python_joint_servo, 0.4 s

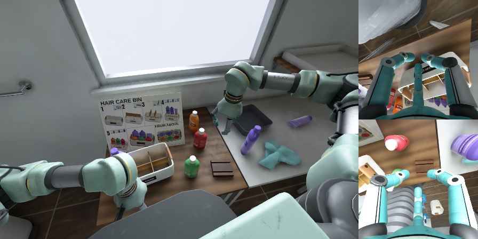R joints 89 70 -94 114 -123 101 -20, 414 -373 243, -1 2 -100, -84 -55 -1, 42, tips 0 -29 147, 25 15 147, -25 14 146. L joints 67 20 -93 132 107 -118 59, 291 41 156, -1 0 -100, 4 100 0, 17, tips 0 16 146, 15 -8 147, -14 -8 146. Torso joints 489. Base. Head -23 46. Camera 100 -34 725, 64 -27 -72, -39 -92 0
right.servo_j([1.546, 1.223, -1.647, 1.998, -2.151, 1.771, -0.354])
right.gripper.move(0.042)
right.move_thumb(0.000, -0.029, 0.147)
right.move_index(0.025, 0.015, 0.147)
right.move_middle(-0.025, 0.014, 0.146)
left.servo_j([1.173, 0.347, -1.626, 2.304, 1.863, -2.055, 1.030])
left.gripper.move(0.017)
left.move_thumb(0.000, 0.016, 0.146)
left.move_index(0.015, -0.008, 0.147)
left.move_middle(-0.014, -0.008, 0.146)
torso.move(0.489)
base.move(0.000, 0.000, 0.000)
head.move(-0.401, 0.800)

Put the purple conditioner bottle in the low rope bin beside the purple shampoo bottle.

right.servo_j([1.544, 1.423, -1.646, 1.854, -2.146, 1.767, -0.552])
right.move_thumb(0.000, -0.029, 0.146)
left.servo_j([1.172, 0.348, -1.626, 2.303, 1.863, -2.055, 1.028])
left.move_index(0.015, -0.009, 0.147)
left.move_middle(-0.015, -0.009, 0.146)
